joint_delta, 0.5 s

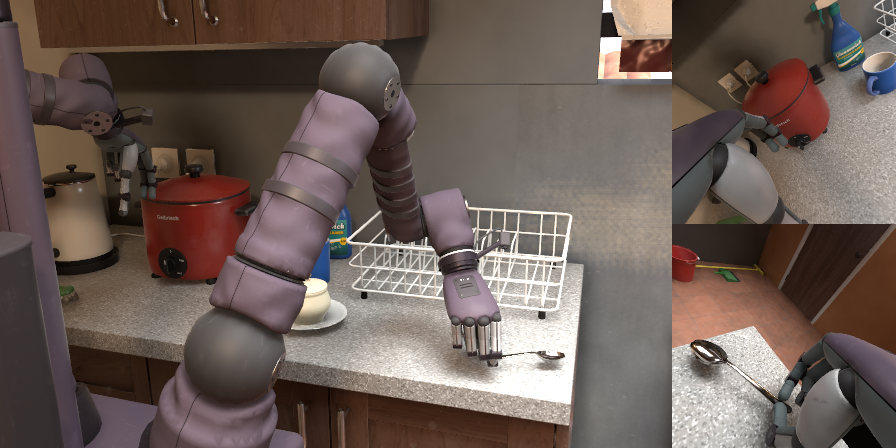R joints -6 24 -18 115 -39 74 171, 438 -430 16, 6 -11 -99, -89 -46 -1, 0, tips 17 31 122, 17 50 123, 7 36 73, -9 34 65, -22 33 58. L joints -29 -17 -3 134 -55 52 64, 449 221 241, 0 0 -100, -97 -26 0, 106, tips 15 18 140, 24 -102 141, 6 -102 141, -9 -32 70, -22 -32 62. Torso joints 518. Camera -568 -571 545, 89 35 -28, 35 -93 -3

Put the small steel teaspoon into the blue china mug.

R485468500487506545482500t500504499i501495497m500500500r500500501l500500500 L500501500500500499500501t500501500i500500500m500500500r500500500l500500500
